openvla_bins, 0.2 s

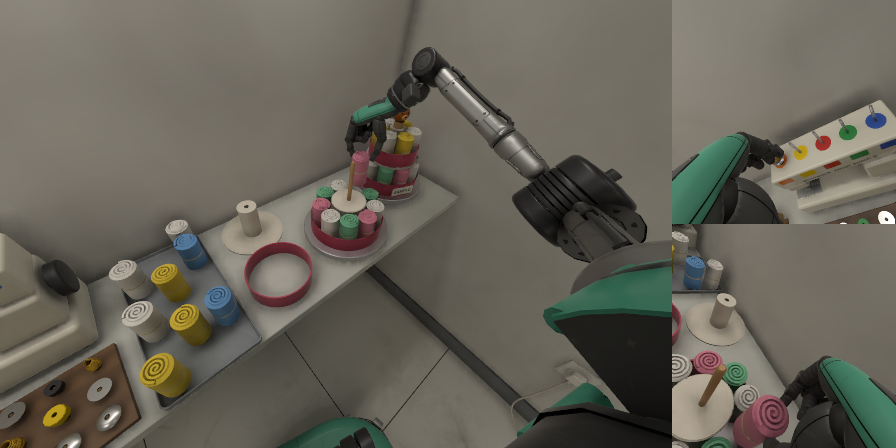R 64 -174 626, -8 73 67, -94 -28 20, 21, tips 15 21 124, 16 70 125, 7 43 69, -10 41 62, -22 40 56. L -510 89 116, -5 69 73, 81 45 -37, 96, tips 15 12 123, 21 -106 124, 4 -106 125, -13 -107 122, -28 -104 102. Base. Head -24 39. Camera 512, 5 -70 -72

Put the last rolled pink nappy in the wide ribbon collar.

127 138 139 120 126 129 15 128 128 128 128 128 128 128 128 128 128 128 128 128 128 128 128 128 128 128 128 128 255 128 128 128 128 128 128 128 128 128 128 128 128 128 128 128 128 128 128 128 128
